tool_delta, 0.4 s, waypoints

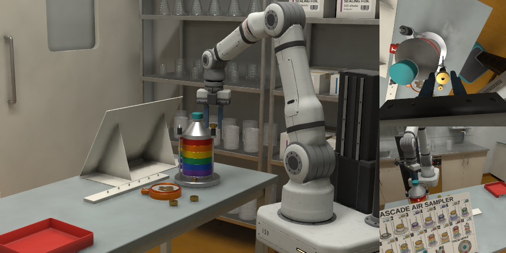R 83 403 1966, -1 100 0, 98 1 -20, 33. Base. Camera 621, 0 20 98, 100 0 0

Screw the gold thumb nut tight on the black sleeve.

R500500500500500389500 B500500500
